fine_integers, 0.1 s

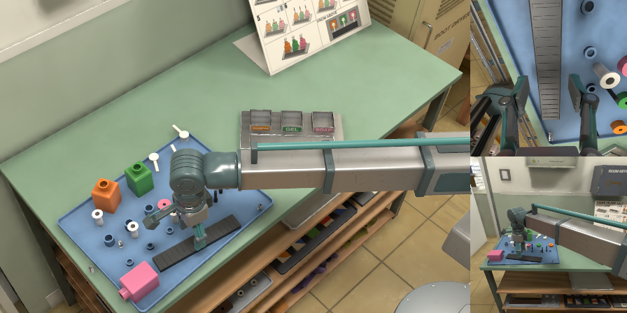R 558 578 58, 0 1 -100, 99 -17 0, 53. Base. Camera -8 992 1184, 46 -44 -77, -68 -73 1
55792,57846,5807,-23952,-20263,-48,5330,0,0,0

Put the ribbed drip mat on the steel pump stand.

55803,57926,5390,-23930,-20283,-52,5327,-1,3,0
